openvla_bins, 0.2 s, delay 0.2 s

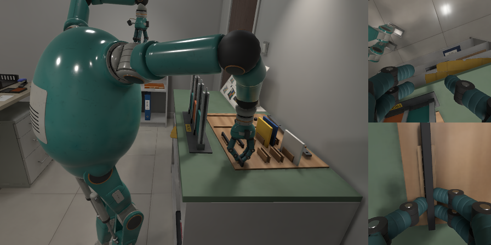R 213 133 858, -1 91 41, 99 -5 12, 3, tips 0 -10 145, 12 11 147, -12 11 147. L -236 -423 1238, -7 91 41, 33 -36 87, 35, tips 0 27 145, 12 -26 147, -12 -26 147. Base. Camera 482, 6 -91 -40

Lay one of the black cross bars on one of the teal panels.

129 124 127 128 128 128 0 128 128 128 128 127 127 128 128 128 128 128 128 128 128 128 72 128 128 128 128 128 128 128 128 128 128 128 128
